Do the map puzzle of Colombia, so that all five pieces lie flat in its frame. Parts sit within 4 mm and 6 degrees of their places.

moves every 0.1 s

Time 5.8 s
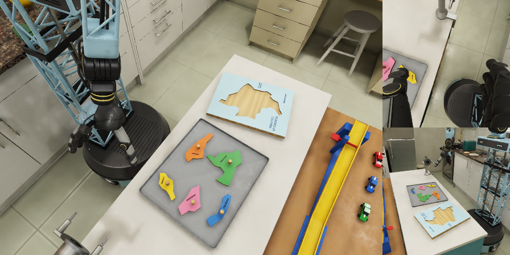C558 R435668331484590461405497531152t500408676i530590678m500590678r470590678e471494377

hold
Ri500503499r500503499
Ri500513494r500513494
Ri500520490r500520490
Ri500528483r500528483
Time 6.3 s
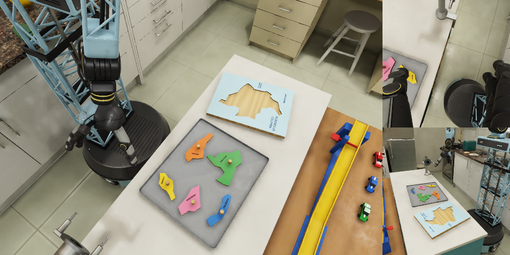C558 R435668331484590461405497531152t500408676i530606671m500590678r470606671e471494377

Ri500521485r500521485
Ri500511491r500511491
Ri500505496r500505496
hold
Ri500507494r500507494
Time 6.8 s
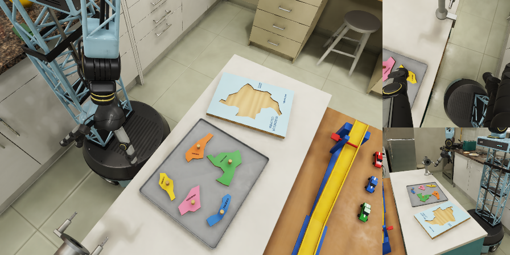C558 R435668331484590461405497531152t500407676i530620661m500590678r470620661e471494377

R501500500500499500500t500504500m500497500
R503501500499497501500t500507500m500493500
R506503500498494501500t500510500m500490500
R509505500497491501500t500510499m500490499
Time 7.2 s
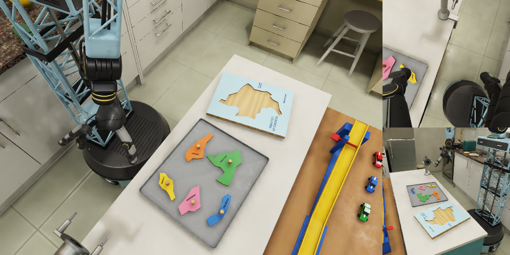C558 R436668331485590459404496527145t500414676i530625657m500583679r470625657e472495378

R511506500497489502500t500510499m500490499
R513507499497487502500t500508500m500490500
R515507499496486502500t500506500m500490500
R515508499496486501500t500506500m500489500
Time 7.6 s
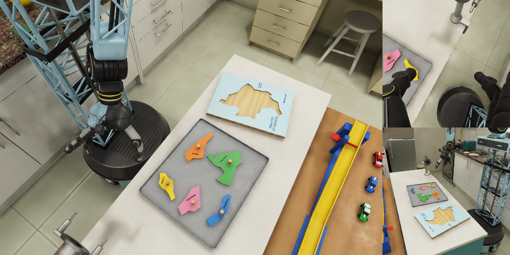C558 R441671330490588453401494510122t500425676i530625657m500570678r470625657e477499378

R515509499496486501500t500507500m500489500
R516509498496486501500t500508500m500489500e515517502
R517509498496486501500t500508499m500489500e516518503
R517509498495487501500t500508500m500489500e514518501
